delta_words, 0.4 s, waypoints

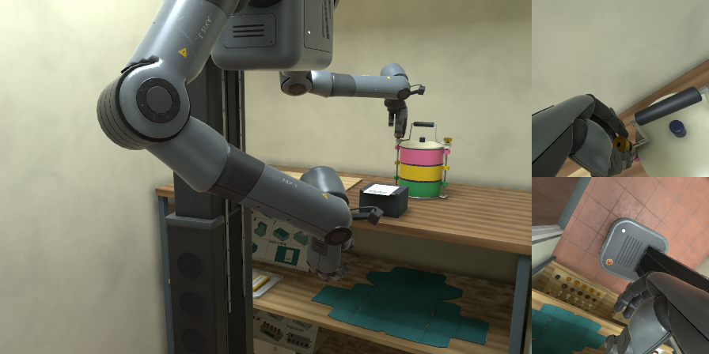R 157 358 879, 46 36 81, -38 91 -18, 35, tips 17 21 124, 26 72 125, 6 73 124, -15 73 121. L 462 197 1588, -1 100 -1, -38 -1 -93, 16, tips 17 -32 122, 25 -64 124, 6 -65 124, -13 -40 62. Base. Camera 1244, 0 21 98, 100 1 0

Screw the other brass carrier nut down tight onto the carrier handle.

R right 1 close 1t500500500i500500500m500500500r500500500 L left 3 down 1 away 3 tipnear 1 cw 47 close 15t502475490i499514495m500513495r500500496 B500500500
